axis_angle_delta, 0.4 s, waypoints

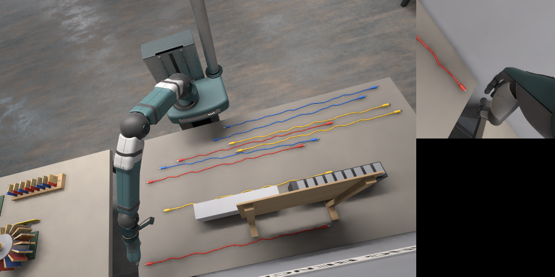R 678 -363 940, -3 -35 -94, 100 -9 0, 5, tips 17 33 106, 18 61 108, 6 43 74. Base. Camera 778 141 2004, -46 -7 -89, 20 96 -18

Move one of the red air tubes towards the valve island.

position: 7.4 0.2 -7.9; rotation: -0.19 -0.05 0.98 3.8; gripper: 0.5; thumb: 0.0 -0.1 0.0; index: 0.0 0.0 0.0; middle: 0.0 0.0 0.0
